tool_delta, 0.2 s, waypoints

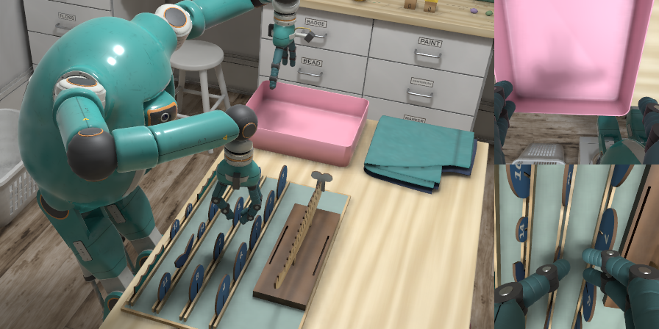R 15 947 1189, 1 100 2, 100 -1 -9, 12, tips 0 -15 145, 12 14 146, -12 14 146. L 128 873 1728, 0 100 0, -34 0 -94, 126, tips 0 75 145, 12 -74 147, -12 -74 147. Base. Camera 1062, 2 57 82, 100 -4 0

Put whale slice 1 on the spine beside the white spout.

R478477510501500520501t500500500i500500500m500500500 L500500500 B500500500
